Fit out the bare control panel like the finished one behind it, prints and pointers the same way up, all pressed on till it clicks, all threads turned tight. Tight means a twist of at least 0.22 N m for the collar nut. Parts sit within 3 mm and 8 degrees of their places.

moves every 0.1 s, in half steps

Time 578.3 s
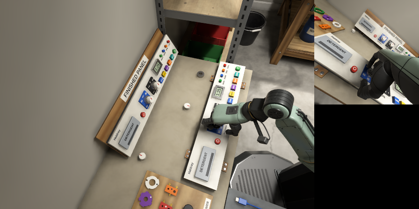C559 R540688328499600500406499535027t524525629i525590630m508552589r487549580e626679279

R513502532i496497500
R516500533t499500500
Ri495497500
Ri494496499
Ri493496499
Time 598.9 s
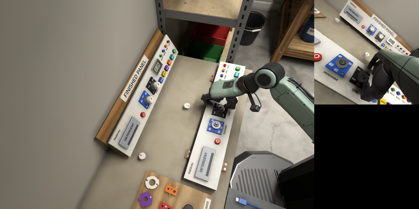C559 R543688353500600500407500538028t516523630i522587630m508553590r487548580e623643279

R469500451t509502499
R480502453t508503498
R510504460t504504497
R544502479t500501500
R556498502t498500501
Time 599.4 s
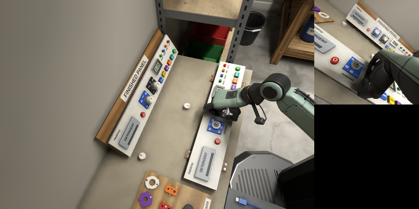C559 R545688343500600500407500538026t524525628i522588630m508553590r487548580e630642272

R537498524
R511500540t498499500
R517502553
R531504549i498493498
R516502544i499493498
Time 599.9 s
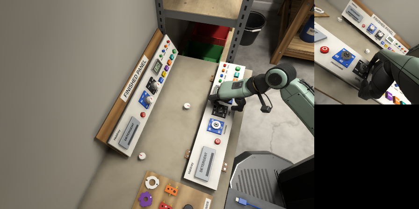C559 R551688354500600499407500538027t522525629i522589630m508553590r487548580e625642273

R481500538i500494499
R453498520i500499500
R445500499i500501500
R466500476
R492500458i500502500
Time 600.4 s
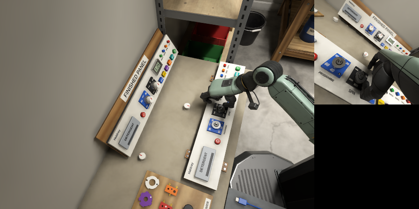C559 R542688356500600500407500538027t515524629i522587630m508553590r487548580e622643280

R487500449t506501500
R471500450t509501499
R480502453t509503498
R509504461t505504498
R544502479t500501500
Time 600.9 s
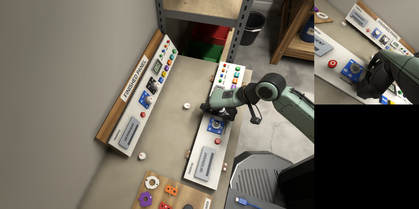C559 R542688343500600500407500538026t525525628i522588630m508553590r487548580e628642274

R558498501t497500500
R537498524
R511500540t498499500
R517502553i498496500
R531504549i499493499
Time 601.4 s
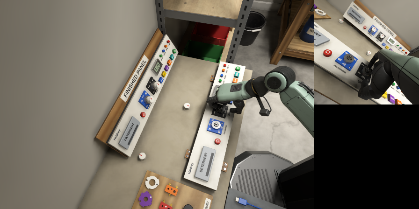C559 R549688352500600500407499537029t522525628i522592631m508553590r487548580e626642272

R513502544i499492499
R481500538i500494499
R453498520i500499500
R445500499i500502500
R468500475
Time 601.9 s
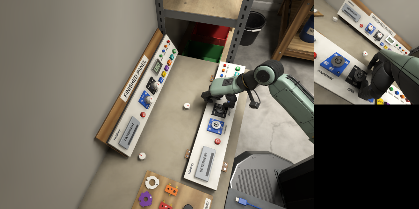C559 R542688357501600500407501538027t519524629i522587630m508553590r487548580e621643281

R492500458
R485500450t506501500
R469500451t510501500
R480502453t509503499
R509506461
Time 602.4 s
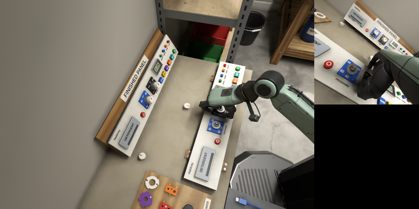C559 R540688345500600500407500538027t525524629i522588630m508553590r487548580e626642276

R544502479t499501499
R558496501
R537498524
R508502540t499500500
R503502543
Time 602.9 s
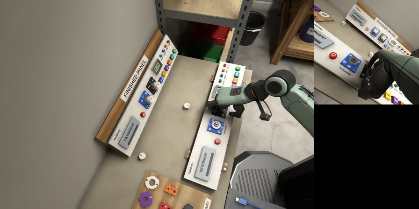C559 R547688347500600500407500537028t523525628i524591631m508553590r487548580e628642272

R510502531i498495500
R513502513i498495500
R508502497i499495500
R502502492i500494499
hold
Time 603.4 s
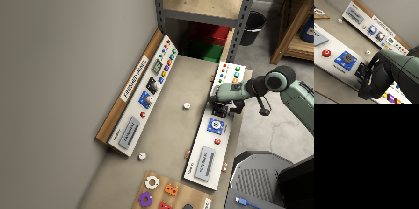C559 R548687351499600500408499538028t523525628i521591631m508553590r487548580e626642273

R504504500i500492498
R517504508
R525504517i500492498
R508506531
R477504538i500493498
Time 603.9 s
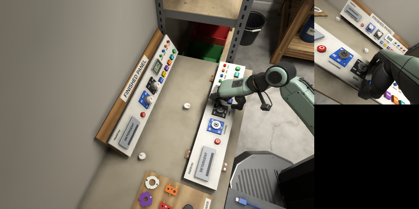C559 R550688356499600500408500538024t523525628i523583629m508553590r487548580e624642275

R456500523i499500500
R450498499i499504501
R468498473i499505501
R489498457
R483500451
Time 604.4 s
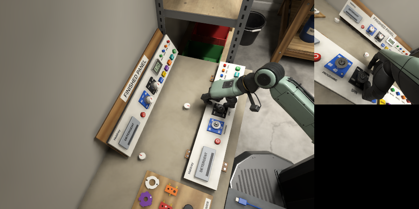C559 R542688354500600501407500538026t510525628i522587630m508553590r487548580e623643279

R472502449
R485502439
R508504434t522501499
R532506449t527502498
R547504484t517501498
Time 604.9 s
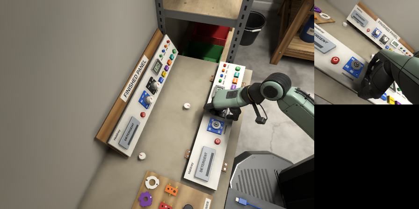C559 R545688343500600500407500537026t526525628i522588630m508553590r487548580e629642272

R535500525t501500500
R514500548t496499501
R507500545t495500501
R512500537t497500501
R515500535i495501501
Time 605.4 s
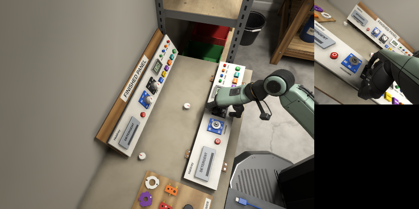C559 R547688346500600500406500534027t523525629i526588630m508553589r487548580e627642272

Rm499500501
Ri494500501
Ri493499501
R510502534i493498501
R499502524i492498501
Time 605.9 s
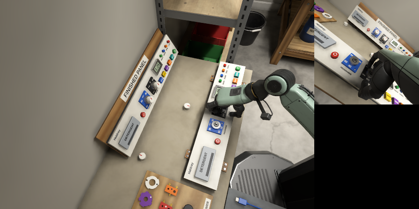C559 R547688345500600500406500534027t522525629i525588630m507552590r487548580e627642272

R490500514
R489494512
R491486515i495502501m501500500
R492478503i498501499
R491468494500500500500t500502500i500497499
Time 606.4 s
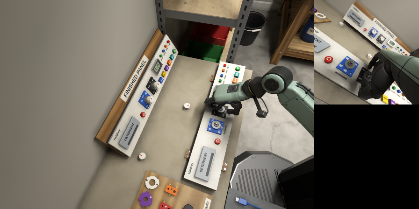C559 R545685348500600500407500538026t522525629i522588631m508552590r487548580e627642274

R479470485502492499500t500505500i501494499
R462478481504486500500t500505500
R434490471508474497500t500502499i500498499
R411498457512464497500t500507498i501493497m500500497r500500498
R397502449513460499500t500499500i500500501m499500500r500500501
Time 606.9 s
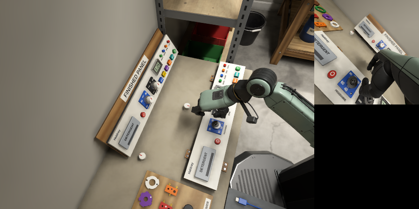C559 R528680339501600508401500515015t522532628i523579629m508552588r487548579e623643281

R396502448513458499500t500501500i500498500r500501500
R396500448514456500500t500498501i499503501r500500501
R396502448514456503500i500502500
R396504448513456506500
R395502446513454506500
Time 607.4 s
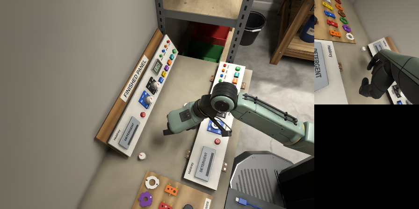C559 R498681325495597522404501474018t522531629i523582630m507552590r487548580e608643290

R396502448513454506500
R396502448513456509500
R397506449514456510500
R400510450512456511500
R411522457508462509500
